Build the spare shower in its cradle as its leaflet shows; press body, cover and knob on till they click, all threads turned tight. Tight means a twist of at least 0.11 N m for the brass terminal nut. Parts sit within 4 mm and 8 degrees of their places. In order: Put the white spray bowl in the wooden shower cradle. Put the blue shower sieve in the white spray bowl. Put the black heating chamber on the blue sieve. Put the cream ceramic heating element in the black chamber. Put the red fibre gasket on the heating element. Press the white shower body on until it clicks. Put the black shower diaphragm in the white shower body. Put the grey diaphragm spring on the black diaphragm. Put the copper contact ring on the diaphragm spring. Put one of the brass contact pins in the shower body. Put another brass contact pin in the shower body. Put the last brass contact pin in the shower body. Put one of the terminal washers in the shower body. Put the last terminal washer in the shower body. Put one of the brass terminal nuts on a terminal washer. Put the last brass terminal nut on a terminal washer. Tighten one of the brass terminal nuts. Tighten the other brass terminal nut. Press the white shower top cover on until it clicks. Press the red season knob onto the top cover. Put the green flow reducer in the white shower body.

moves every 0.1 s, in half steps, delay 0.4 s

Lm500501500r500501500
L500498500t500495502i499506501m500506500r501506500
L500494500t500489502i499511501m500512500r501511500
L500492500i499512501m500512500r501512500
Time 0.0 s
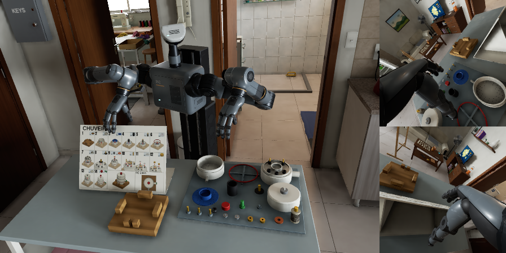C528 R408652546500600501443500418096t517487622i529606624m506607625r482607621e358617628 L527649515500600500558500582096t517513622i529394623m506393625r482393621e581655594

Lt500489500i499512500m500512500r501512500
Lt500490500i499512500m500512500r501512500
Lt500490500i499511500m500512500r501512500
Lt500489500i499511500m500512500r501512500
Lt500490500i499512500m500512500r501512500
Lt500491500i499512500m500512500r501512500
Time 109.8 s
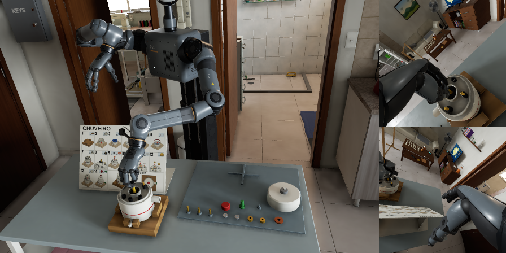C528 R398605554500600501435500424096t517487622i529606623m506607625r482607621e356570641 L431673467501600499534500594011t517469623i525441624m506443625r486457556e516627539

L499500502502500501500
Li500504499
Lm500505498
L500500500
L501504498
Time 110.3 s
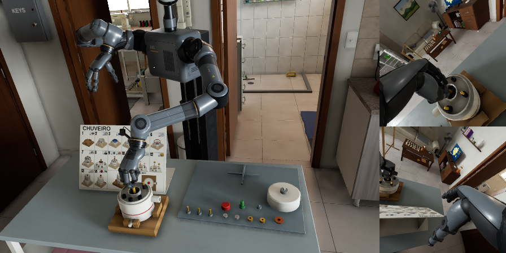C528 R398605554500600501435500424096t517487622i529606623m506607625r482607621e356570641 L431673467500600499535500594011t517469624i525442624m506443625r486457556e518620536

L503508499
L502510501
L500510500
L500512500
L500498500t500489497i500505498
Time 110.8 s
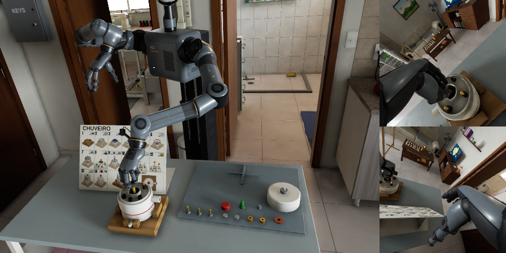C528 R398605554500600501435500424096t517487622i529606623m506607625r482607621e356570641 L431674467500600500535500594011t517469623i525441625m506443625r486457556e518620536

Lt500488497
Lm500506497
hold
hold
hold
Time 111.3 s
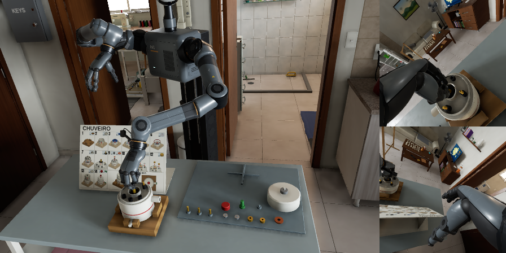C528 R398604554500600500435500424096t517487622i529606623m506607625r482607621e356570641 L431675467500600500535500594011t517469623i525441625m506443625r486457556e518621537

L499494502t501491498i500504499m500505498
L499492502
L500492500
hold
L500496500
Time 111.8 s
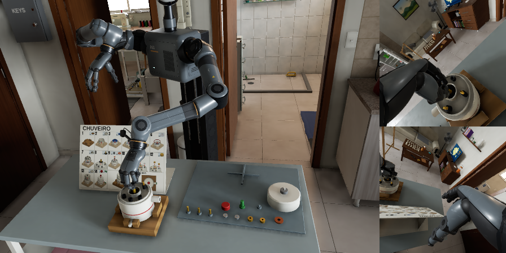C528 R398605554500600501435500424096t517487622i529606623m506607625r482607621e356570641 L431675466500600500535500594011t517469623i525441624m506443625r486457556e518621537

hold
hold
hold
L500502500498498499500
L502504501
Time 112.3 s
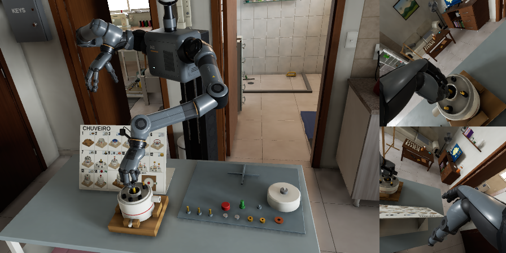C528 R398605554500600501435500424096t517487622i529606623m506607625r482607621e356570641 L431673467500600500535500594011t517469623i525441625m506443625r486457556e518620536

L502508501
L500510500
L500512500
L500512500
L499512502
L499512502
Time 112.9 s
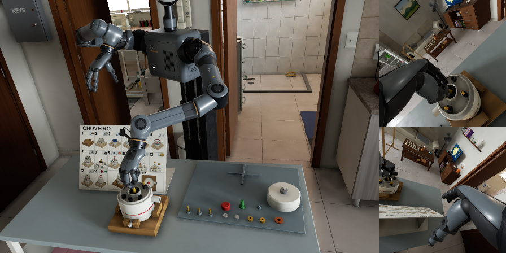C528 R398605554500600501435500424096t517487622i529606623m506607625r482607621e356570641 L431674466501600499534501594011t517469623i525441625m506443625r486457556e518621537

L502510501
L502510501
L500512500
L500510500
hold
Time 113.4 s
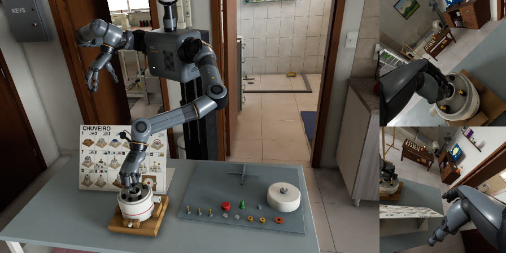C528 R398605554500600501435500424096t517487622i529606623m506607625r482607621e356570641 L431677467501600499534501594011t517469623i525441625m506443625r486457556e517622537

hold
hold
hold
Lt500492498
Lt500497499i500502499m500502499
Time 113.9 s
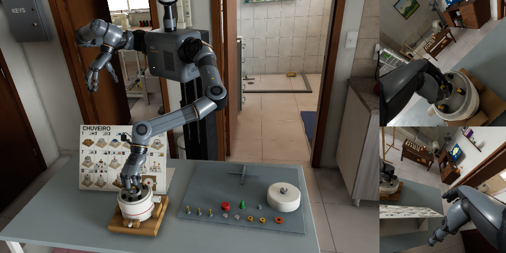C528 R398605554500600501435500424096t517487622i529606623m506607625r482607621e356570641 L432680467501600499534501594011t517469623i525441625m506443625r486457556e517623537

L500500500t500501500i500499500m500499500
Lt500501500
Lt500501500i500498500m500498500
Lt500502500i500497500m500498500
Lt500505500i501495500m500495500r500500501
Lt500506500i500495500m500493499r500501505
Lt500506500
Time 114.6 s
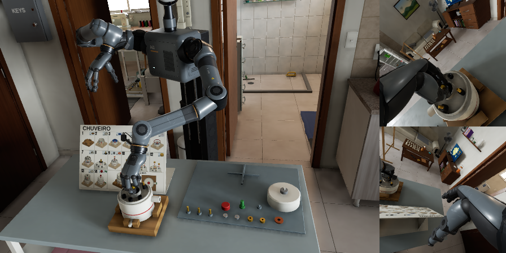C528 R398605554500600501435500424096t517487622i529606623m506607625r482607621e356570641 L432680467501600499534501594014t517471624i525440625m506441626r486457556e517623538

Lr500501505
Lt500498500r500501505
Lt500496500m500501500r500501505
Lm500501500r500501504
hold
